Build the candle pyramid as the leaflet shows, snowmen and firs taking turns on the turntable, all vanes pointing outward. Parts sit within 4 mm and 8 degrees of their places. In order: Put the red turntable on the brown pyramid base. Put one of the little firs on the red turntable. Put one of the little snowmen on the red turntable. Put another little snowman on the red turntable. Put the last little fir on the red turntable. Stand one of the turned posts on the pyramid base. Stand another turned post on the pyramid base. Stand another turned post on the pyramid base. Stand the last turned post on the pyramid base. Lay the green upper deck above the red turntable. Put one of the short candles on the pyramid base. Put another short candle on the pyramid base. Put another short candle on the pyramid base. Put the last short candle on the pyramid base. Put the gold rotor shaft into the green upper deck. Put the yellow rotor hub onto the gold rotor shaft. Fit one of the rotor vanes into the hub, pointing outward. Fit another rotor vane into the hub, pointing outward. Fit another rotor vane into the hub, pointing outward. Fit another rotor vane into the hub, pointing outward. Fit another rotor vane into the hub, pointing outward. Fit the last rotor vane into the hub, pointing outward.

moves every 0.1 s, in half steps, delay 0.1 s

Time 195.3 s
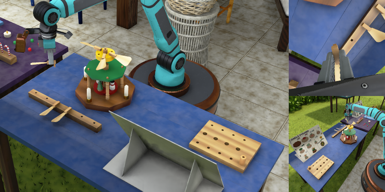C539 R412758636499600500512500401011

R602416532502596500500
R602418534502594500500
R602422532502594500500
R604428532500594500500
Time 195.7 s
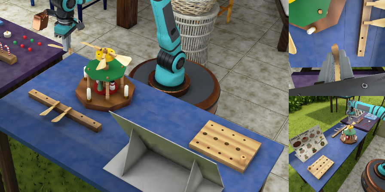C539 R429744641499600500457500410011

R608436532500596500500
R610446532502596500500
R612460530502596498500
R615476528502594498500
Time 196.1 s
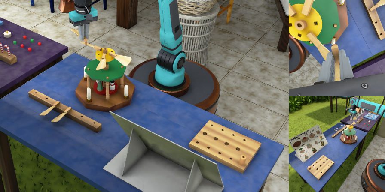C539 R448734646498600501415499448011

R611504526500588498500
R601530524502578500500
R573548518502556498500
R543550510502534498500
